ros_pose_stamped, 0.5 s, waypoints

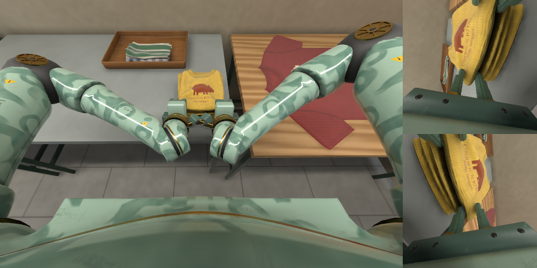R 466 -64 890, 88 -2 -48, 48 0 88, 26. L 468 65 888, 87 -1 -50, -50 0 -87, 26. Base. Head 0 63. Camera 165 0 1269, 45 0 -89, 0 -100 0
right_pose: {position: {x: 0.4659, y: -0.0644, z: 0.8899}, orientation: {x: 0.609, y: 0.606, z: 0.356, w: 0.368}}
right_gripper: {position: 0.0261}
left_pose: {position: {x: 0.4677, y: 0.0653, z: 0.8878}, orientation: {x: -0.609, y: 0.614, z: -0.357, w: 0.352}}
left_gripper: {position: 0.0260}
base: {forward: 0.0000, left: 0.0000, turn_left: 0.000}
head: {pan: -0.001, tilt: 1.099}

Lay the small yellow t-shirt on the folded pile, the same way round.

right_pose: {position: {x: 0.4359, y: -0.0694, z: 0.9099}, orientation: {x: 0.652, y: 0.645, z: 0.275, w: 0.288}}
right_gripper: {position: 0.0358}
left_pose: {position: {x: 0.4377, y: 0.0704, z: 0.9078}, orientation: {x: -0.651, y: 0.653, z: -0.273, w: 0.274}}
left_gripper: {position: 0.0362}
base: {forward: 0.0000, left: -0.0004, turn_left: 0.000}
